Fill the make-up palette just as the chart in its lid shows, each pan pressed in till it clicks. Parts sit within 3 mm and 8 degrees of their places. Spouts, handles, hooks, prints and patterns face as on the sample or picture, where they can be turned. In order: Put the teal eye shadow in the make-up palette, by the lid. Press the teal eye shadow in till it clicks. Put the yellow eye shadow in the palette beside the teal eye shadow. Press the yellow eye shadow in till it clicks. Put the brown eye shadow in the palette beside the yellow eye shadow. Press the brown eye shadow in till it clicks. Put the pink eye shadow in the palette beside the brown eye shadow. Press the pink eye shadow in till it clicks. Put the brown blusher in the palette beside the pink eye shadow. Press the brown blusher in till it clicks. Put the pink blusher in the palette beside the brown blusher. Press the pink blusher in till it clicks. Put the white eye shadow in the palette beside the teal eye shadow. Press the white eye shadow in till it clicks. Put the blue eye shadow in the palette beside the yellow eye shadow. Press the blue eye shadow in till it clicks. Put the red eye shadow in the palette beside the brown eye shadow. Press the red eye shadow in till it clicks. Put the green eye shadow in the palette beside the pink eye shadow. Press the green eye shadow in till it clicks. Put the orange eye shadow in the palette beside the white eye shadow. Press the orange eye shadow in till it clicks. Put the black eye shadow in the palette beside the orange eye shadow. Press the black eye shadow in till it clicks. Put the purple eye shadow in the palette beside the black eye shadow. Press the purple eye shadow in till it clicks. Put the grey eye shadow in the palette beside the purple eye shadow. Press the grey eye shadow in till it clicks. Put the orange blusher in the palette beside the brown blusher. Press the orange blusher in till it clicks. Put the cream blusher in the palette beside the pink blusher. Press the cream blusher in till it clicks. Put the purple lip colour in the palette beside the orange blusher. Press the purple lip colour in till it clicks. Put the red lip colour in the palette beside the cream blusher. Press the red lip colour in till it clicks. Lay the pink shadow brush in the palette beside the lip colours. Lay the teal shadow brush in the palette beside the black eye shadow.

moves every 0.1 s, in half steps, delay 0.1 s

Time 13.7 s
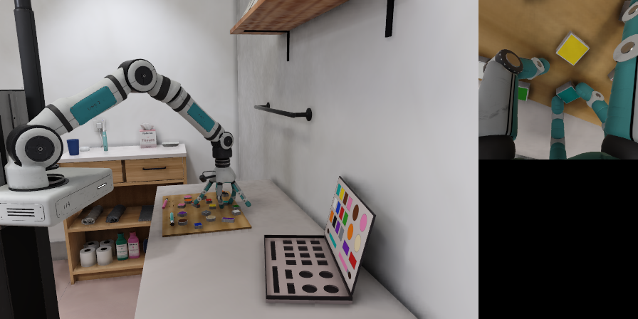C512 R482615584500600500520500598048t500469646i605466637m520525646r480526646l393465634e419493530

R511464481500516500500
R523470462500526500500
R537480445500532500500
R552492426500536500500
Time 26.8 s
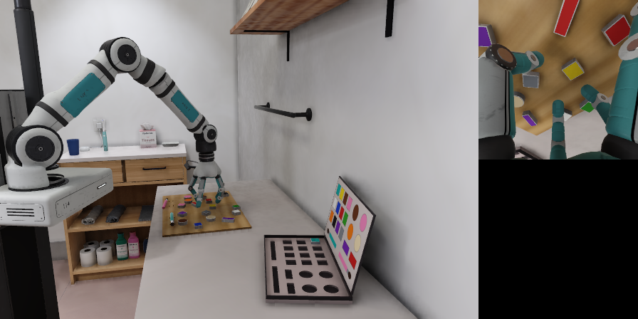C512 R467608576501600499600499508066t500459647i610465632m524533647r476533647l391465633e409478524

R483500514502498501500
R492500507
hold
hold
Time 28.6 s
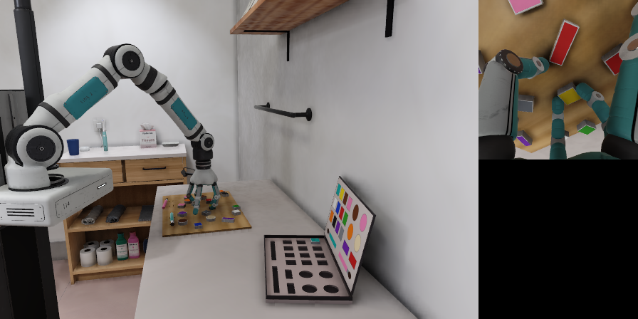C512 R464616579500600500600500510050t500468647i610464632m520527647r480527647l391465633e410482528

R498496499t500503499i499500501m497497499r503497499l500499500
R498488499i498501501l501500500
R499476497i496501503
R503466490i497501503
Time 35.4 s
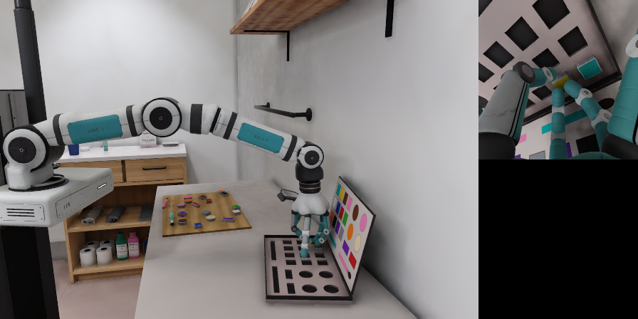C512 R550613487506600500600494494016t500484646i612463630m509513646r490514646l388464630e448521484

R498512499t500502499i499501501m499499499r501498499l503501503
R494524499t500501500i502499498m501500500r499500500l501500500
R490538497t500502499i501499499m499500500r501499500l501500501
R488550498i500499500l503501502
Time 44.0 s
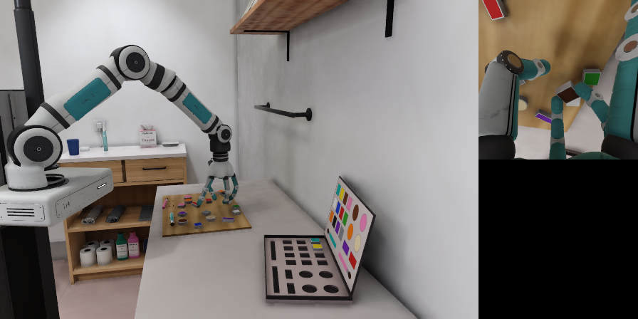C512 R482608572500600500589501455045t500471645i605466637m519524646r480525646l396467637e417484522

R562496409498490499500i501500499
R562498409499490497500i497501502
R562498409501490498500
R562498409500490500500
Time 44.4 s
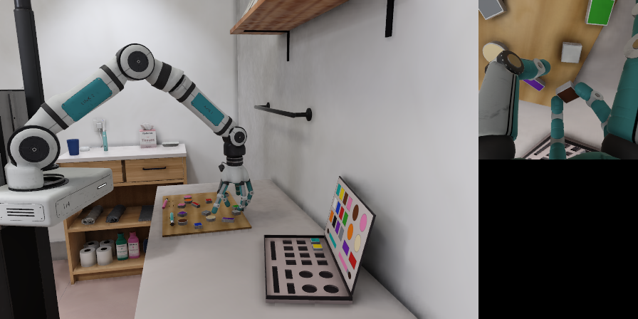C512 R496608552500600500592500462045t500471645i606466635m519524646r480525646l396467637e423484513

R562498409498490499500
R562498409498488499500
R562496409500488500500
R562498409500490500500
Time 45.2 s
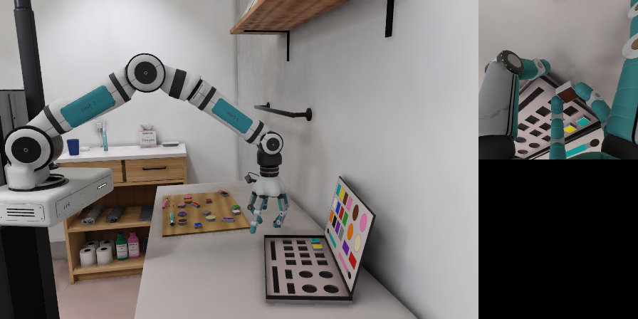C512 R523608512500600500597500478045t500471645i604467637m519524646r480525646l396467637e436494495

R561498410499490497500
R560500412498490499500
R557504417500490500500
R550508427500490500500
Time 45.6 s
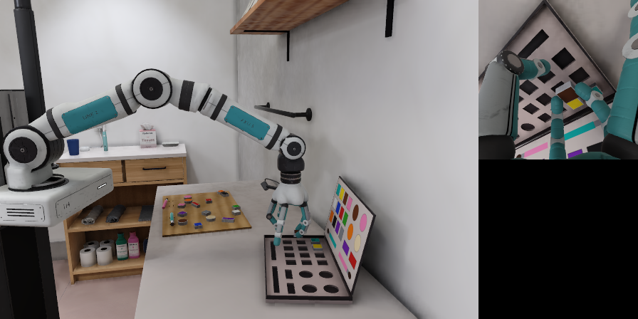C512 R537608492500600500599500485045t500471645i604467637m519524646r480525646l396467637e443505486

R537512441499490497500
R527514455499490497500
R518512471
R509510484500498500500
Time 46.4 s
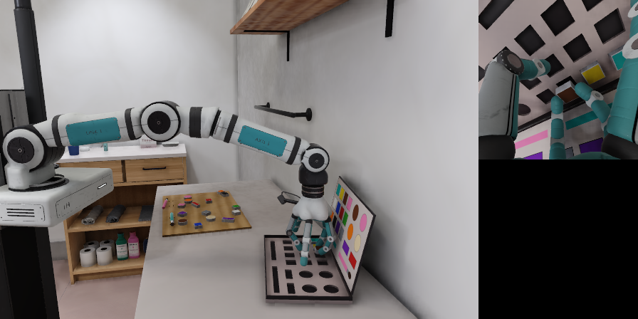C512 R547613477500600500600500495045t500471645i604467637m519524646r480525646l396467637e449523479

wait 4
R497502501500502500500
R499508502500504500500
R498510499
R496508498
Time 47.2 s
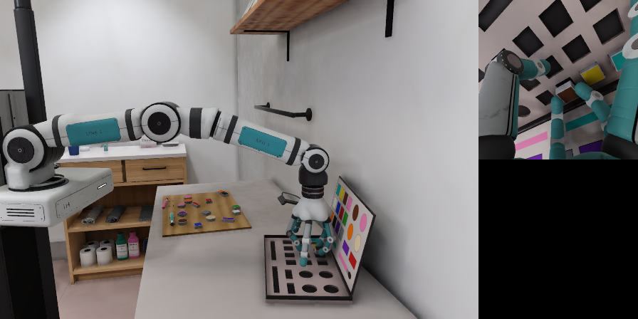C512 R547614477500600500600500493045t500471645i604467637m519524646r480525646l396467637e449525479

R496506498
R498506499
hold
hold
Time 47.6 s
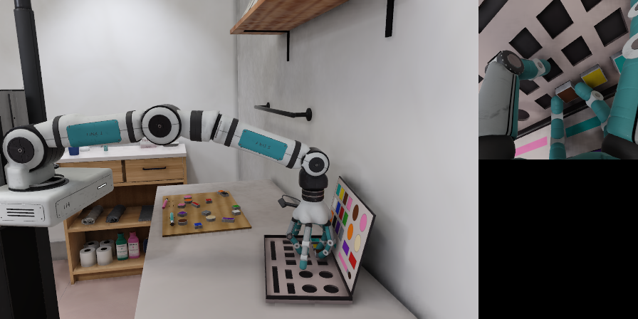C512 R548616477500600500600500493045t500471645i604467637m519524646r480525646l396467637e449526479

hold
R495498497t500499500i501500500m499500500r502500500l499499499
Rt500498501i504498497m499502500r502501500l496498496
R496500498t500493501i508497494m502505500r499505500l492497493
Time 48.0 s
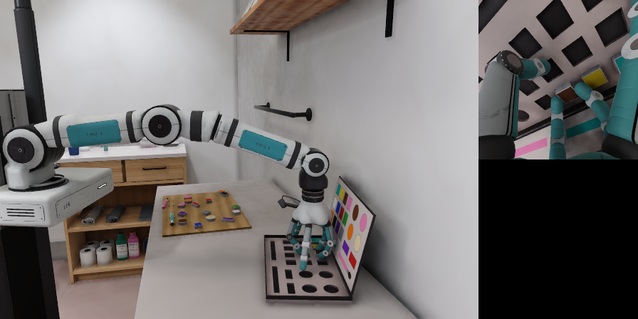C512 R547616477500600500600500493046t500470646i605466636m519524646r480525646l396466637e449526479

Rt500493501i508497493m503506500r498506500l492497493
Rm503506500l494498495
Rt500496500m503505501r498505501
Rm503505501r498504501
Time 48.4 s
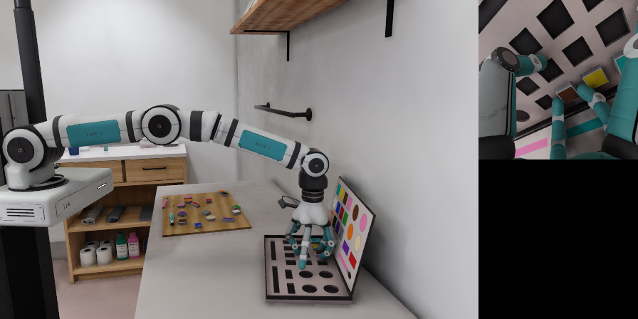C512 R547616477500600500600500493056t500464646i613463629m521529646r479529646l387463629e449526479

R496496498t500501500m501501501r500501501
R496486498t500506501m498497501r502497501
R498476499t500510500m496493500r505493500
R498476499499500497500t500512500m494490500r507490500
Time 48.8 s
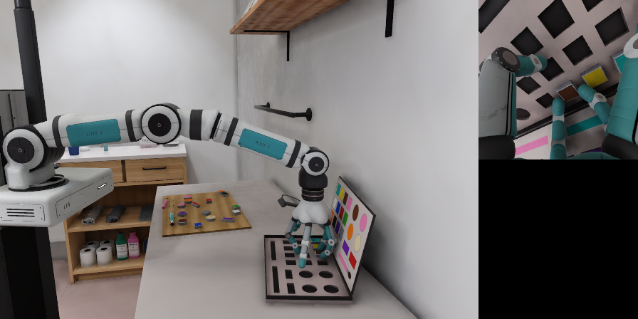C512 R547614477500600500600500493054t500466647i613463629m521529647r479529647l387463629e449525479

R498486499500500496500t500512500m493490500r507490500
R501492498500500496500t500511500m493490500r507490500
R501496498500498496500t500505500m493491500r507490500
R501496498500498496500t500506499m496495499r504495499
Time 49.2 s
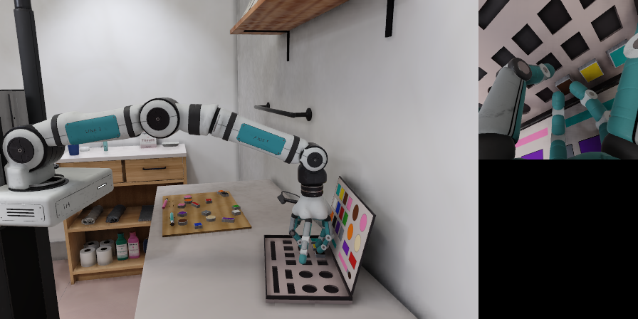C512 R548612477502600500600498493027t500480647i613463629m513518647r487518647l387463629e448521479

R501496498500498496500t500502499m499499499r501498499
R501498498t500504498i498501502m499498498r501498498l502501502
R501498498500500496500t500501500i500501500m499499500r501498500l500501500
R501502498r501499500
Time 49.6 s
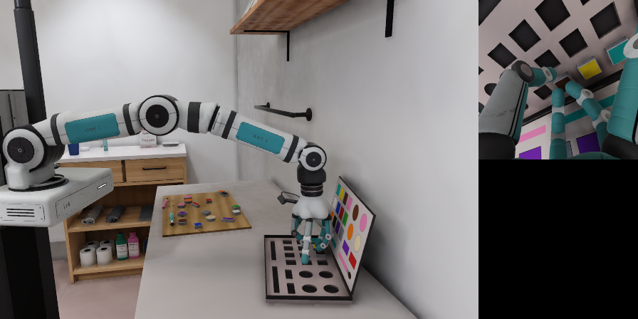C512 R549612477505600500600495494018t500484645i612463630m510514646r490514646l388463630e448520479

Rt500501500i499500501m499499500r501499500l502500501
R501502498t500502499i495501504m499499499r501499499l505501504
R501502498t500499500i500499499m501500500r500499500l499499499
R499508497t500501499i499500501m499499499r501499499l500500501
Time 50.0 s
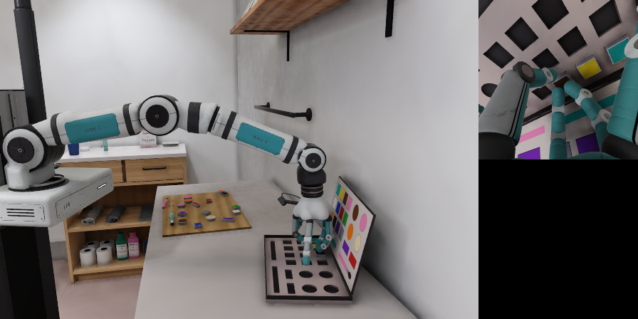C512 R550613477506600500600494494015t500485645i610464632m509513646r491513646l391464632e448520479

R498512499t500501500i498501501m499499500l502501502
R496524500i496502504
R491536500i495502504l503501502
R489548499i496501503
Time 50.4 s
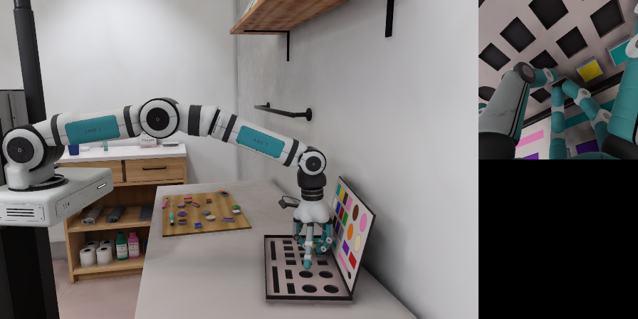C512 R550615477507600500600493494010t500486645i608465634m507509644r492509643l394466635e448521479

R485556498m501503502
R482558499
R480556498i499500501l496499497
hold
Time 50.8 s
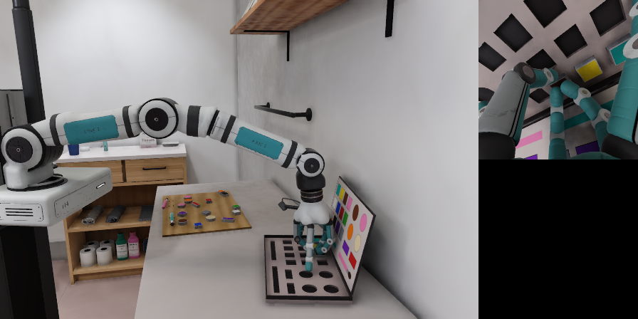C512 R551615477510600500599490494008t500486645i604466636m508507641r492507641l396466637e448522479

hold
Rl498499498
hold
hold
hold
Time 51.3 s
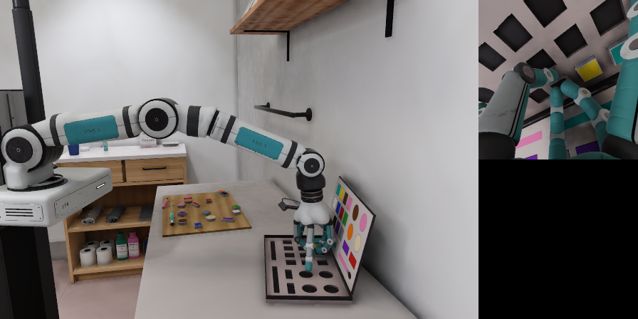C512 R551616477510600500599490494008t500486645i604466637m508507641r492507641l394466635e448522479

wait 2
R479540500
R479524500
R482502499
R484478500499498506500t500499500r499502503l496499497
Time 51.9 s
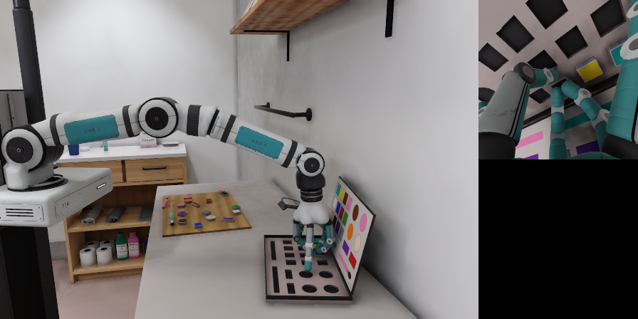C512 R550615477509600500599491494010t500486645i604466637m508510642r492510642l395466636e448521479

R481462505500492504500t500493501i502500498m505506503r495505503
R477450512500488500500t500482502i506498495m511514502r489514502
R462466527500482500500t500476501i509497493m515519501r486520501l496499496
R446486543499476502500t500480500m512516500r488517500l496499496
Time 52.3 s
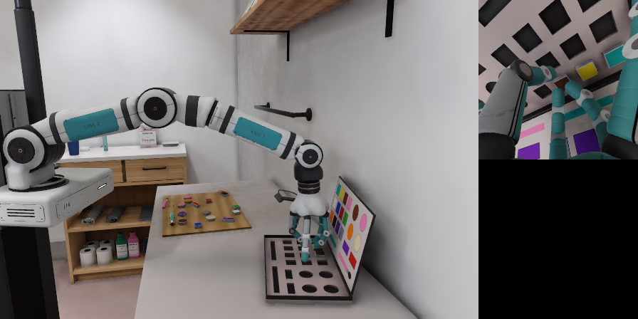C512 R548610478506600500600494498019t500482646i604466636m510514646r490514646l393465634e446513480

R431498558498474504500
R423498565499474502500
R419498567499474502500
R419498567499474502500m501501500
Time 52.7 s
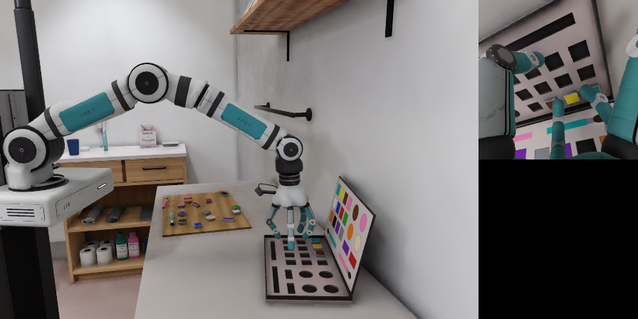C512 R534607491505600500598495518064t500459646i612463630m523532646r477532646l392465634e439497485

R418500569499474502500
R418498569499474502500
R418498569499474502500
R419498567499474502500
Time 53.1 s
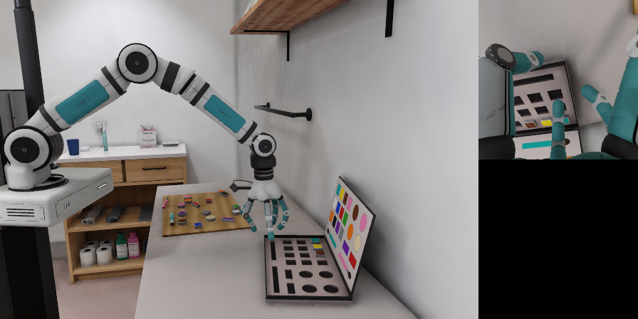C512 R516607506505600499593496537065t500459646i612463629m524533646r476533646l392465634e431486492

R419500567501474503500
R418498569501474503500
R418498569499472502500
R419498567499474502500
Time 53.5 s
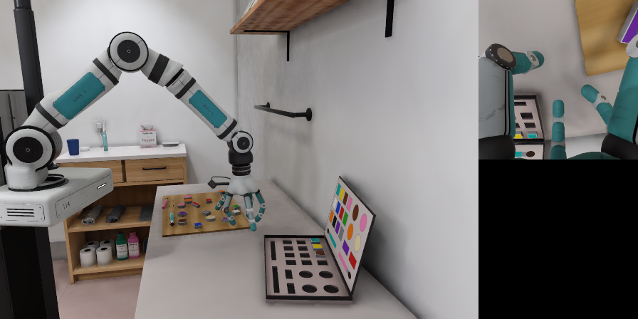C512 R501607520504600500585497552065t500459646i612463629m524533646r476533646l392465634e423478499

R419498567501474503500
R419498567501474503500
R418500569499474502500
R420498570499474502500
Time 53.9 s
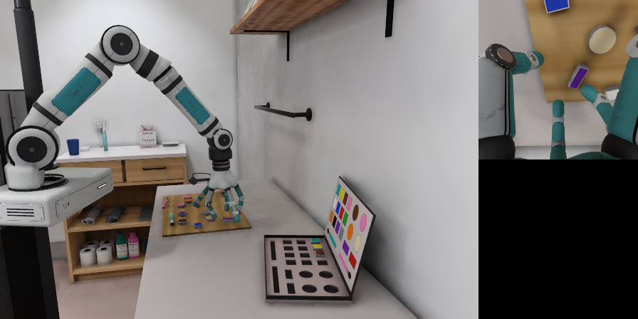C512 R482607537503600500571498570065t500459646i612463629m524533646r476533646l392465634e415473506

R419498567501474503500
R419498567501474503500
R419500567501474503500
R419498567502474501500
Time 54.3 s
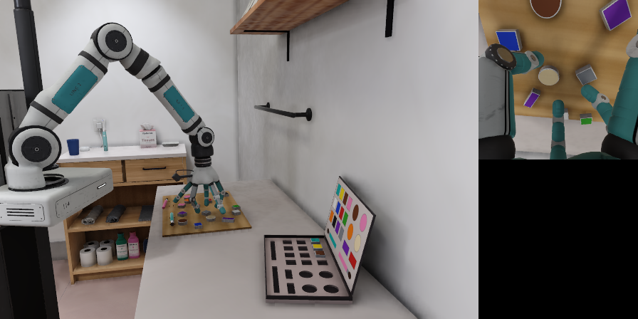C512 R465607553502600499556500583065t500459646i612463629m524533646r476533646l392465634e407470513

R420498566502474501500
R423498565501474503500
R432500556501474503500
R444500547501474503500
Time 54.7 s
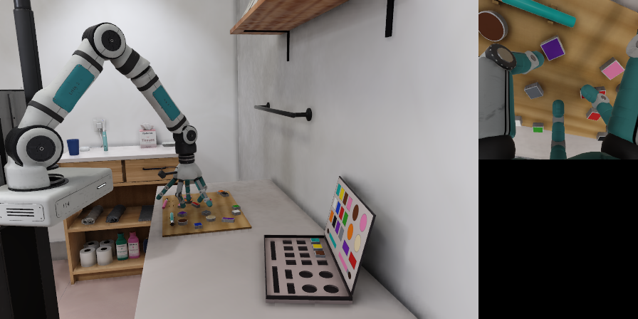C512 R448607568501600500538500592065t500459646i612463629m524533646r476533646l392465634e399469519

R458500534500478500500
R470502525500482500500
R482502513502488501500
R491500504
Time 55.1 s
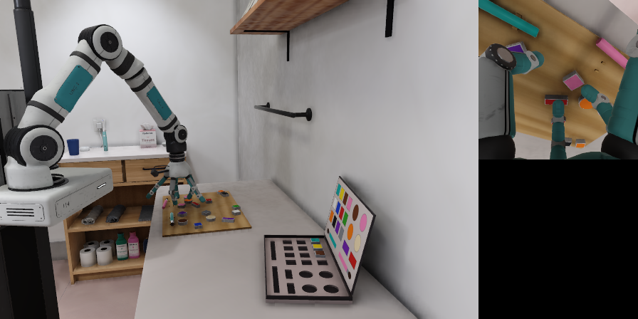C512 R439608577501600499522500597065t500459646i612463629m524533646r476533646l392465634e396470523

hold
hold
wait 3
R501500498
hold
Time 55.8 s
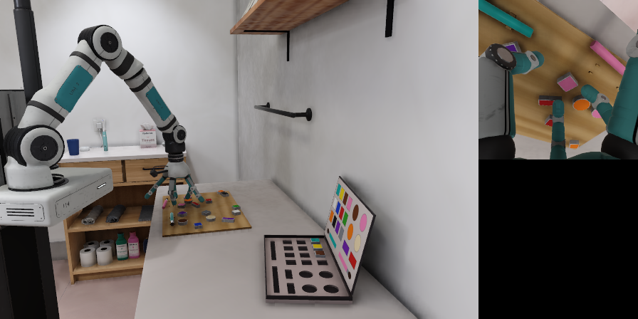C512 R438608578500600500520500598065t500459646i612463629m524533646r476533646l392465634e395470524

hold
hold
R499514497
R499530497
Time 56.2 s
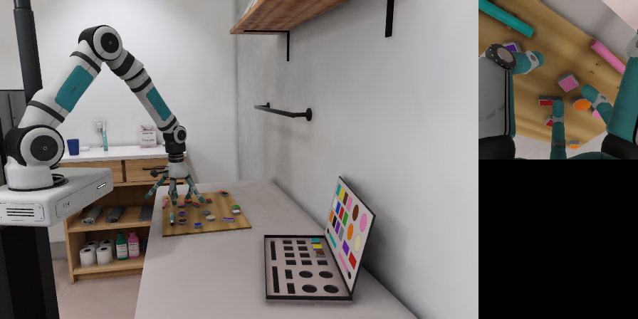C512 R438609578500600500520500598065t500459646i612463629m524533646r476533646l392465634e396470524

R498530499
R498522499500500500500t500501500m499499500r501499500l495498495
R499514497t500505500m497496500r503496500
R499508497t500508500m495493500r505493500
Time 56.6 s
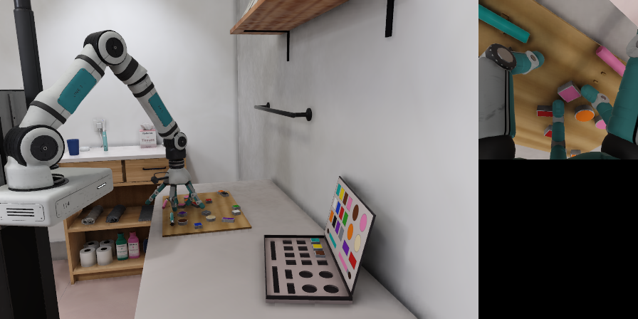C512 R438615578500600500520500598065t500459646i612463629m524533646r477533646l392465634e398473527

Rt500510500m494492500r506492500
Rt500503499i498501501m498498499r501498499l497499497
R498498499t500501499i496501503m499499499r501499499l498499499
Ri495502505l499500499
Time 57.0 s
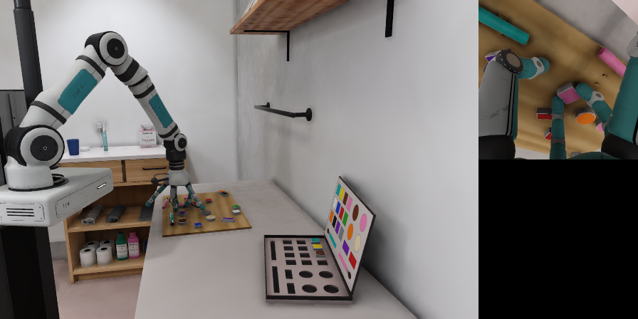C512 R438616577500600500520500598050t500468646i611464630m520526646r480526646l392465633e398473527

Rt500502500i497501503m498498500r502498500l500500499
Ri496502504l502501502
Ri499500501r502498500l505501504
R498492499
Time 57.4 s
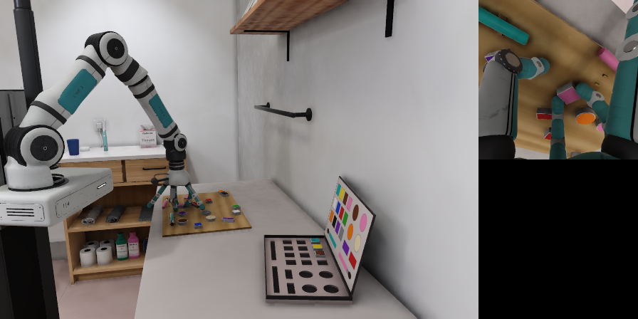C512 R438616577500600500520500598048t500469646i606466636m520526646r480526646l392465633e398473527

R498482499l502500501
R503472495500502500500l501500500
R509466487500508500500l501501500
R523466474500516500500l501501501
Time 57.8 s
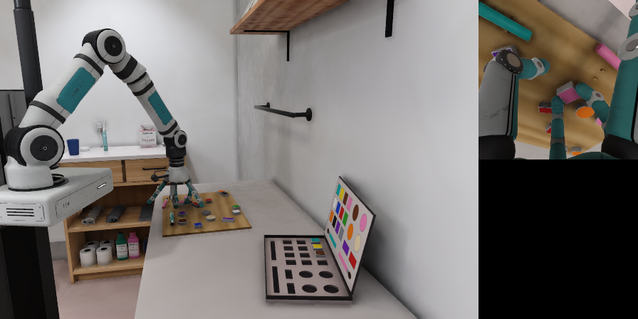C512 R439612577500600500522500598047t500469646i608465634m520525646r480525646l396466636e397472526

R539476458500522500500
R554488443500526500500
R566496429500526500500
R575498423500526500500
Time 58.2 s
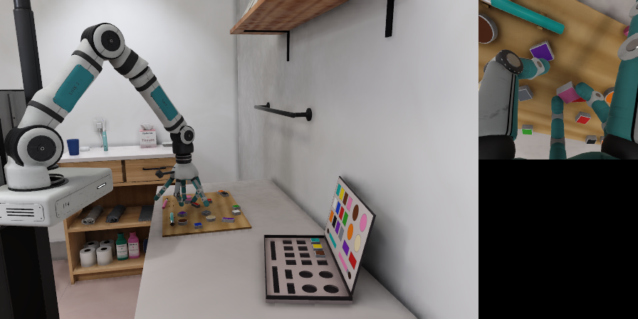C512 R448608567500600500538500593047t500469646i608465634m520525646r480525646l396467637e399469519

R578498422500526500500
R578498422498526499500
R576498421498526499500
R576496421498526499500
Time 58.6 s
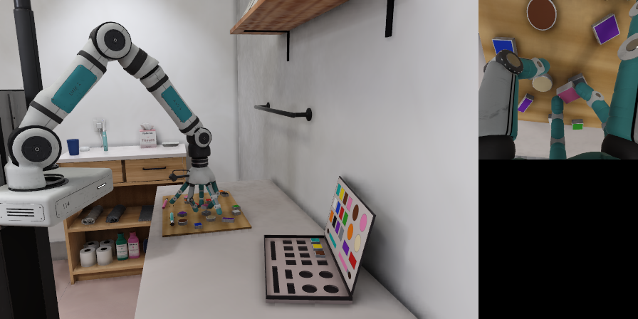C512 R465608550500600500555500583047t500469646i608465634m520525646r480525646l396467637e407470512

R576498421498526499500
R578498422501526498500
R576498421501526498500
R576498421498526499500
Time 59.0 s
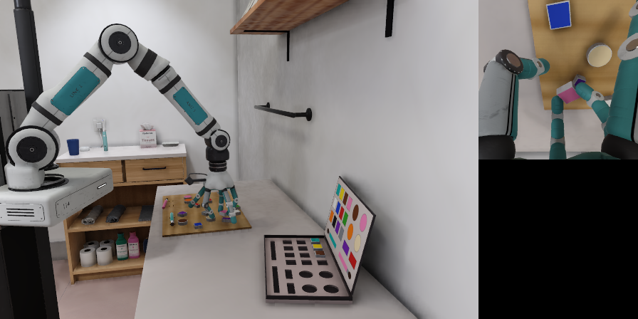C512 R482608533500600501571500571047t500469646i608465634m520525646r480525646l396467637e415473505

R576498421498526499500
R576498421498526499500
R578496422499526497500
R577498423501528498500
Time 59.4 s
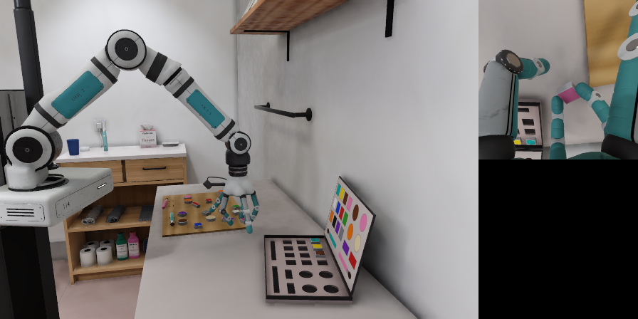C512 R497608517499600500582501558047t500469646i608465634m520525646r480525646l396467637e423478497

R576498421500528500500
R576498421498526499500
R576498421499526497500
R576498421501526498500
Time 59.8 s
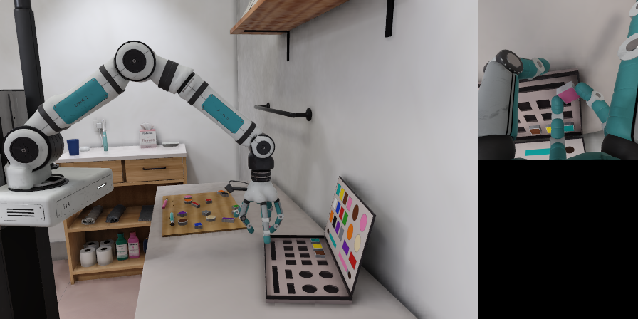C512 R516608498500600500593500537047t500469646i608465634m520525646r480525646l396467637e431486489

R576498421500526500500
R575498423498526499500
R574500424499526497500
R568504430499526497500
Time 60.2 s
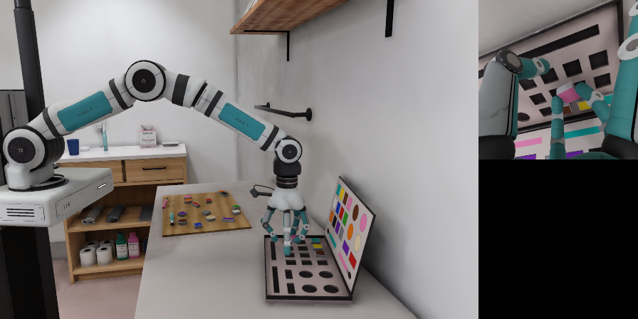C512 R533608481499600500598501518047t500469646i608465634m520525646r480525646l396467637e440498482

R559510439501526498500
R547514453500524500500
R531514465498520499500
R519512478499514497500
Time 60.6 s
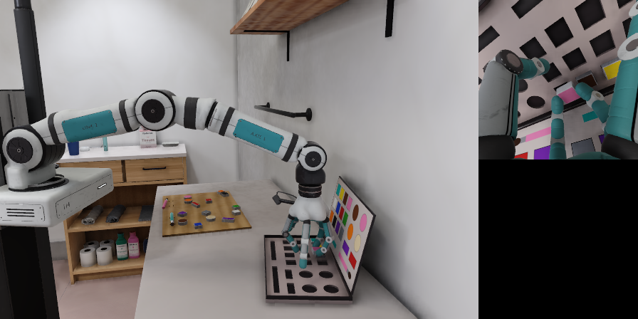C512 R545610469499600500600501500047t500469646i608465634m520525646r480525646l396467637e447516475

R509506487499508497500
R504504493
hold
hold
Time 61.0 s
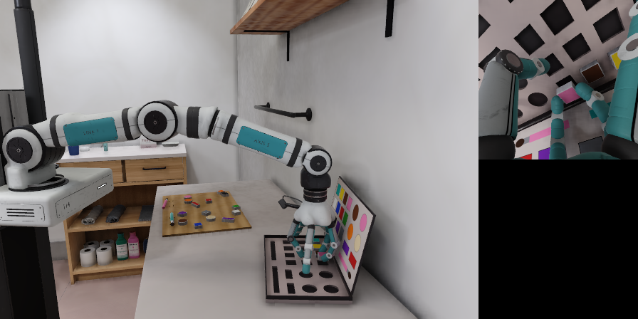C512 R547612466500600500600500494047t500469646i608465634m520525646r480525646l396467637e448523474

hold
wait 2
R496498500
hold
hold
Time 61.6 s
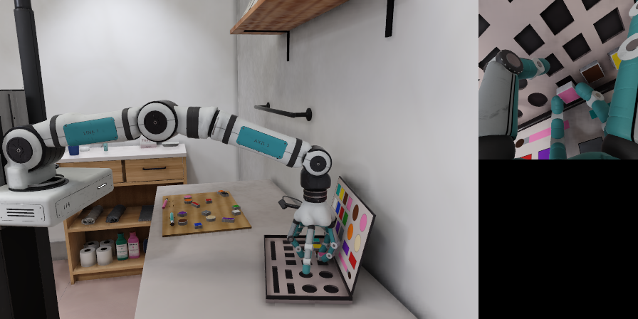C512 R547612466500600500600500494047t500469646i608465634m520525646r480525646l396467637e448523474

hold
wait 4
R496504498
R496510498
R496510498
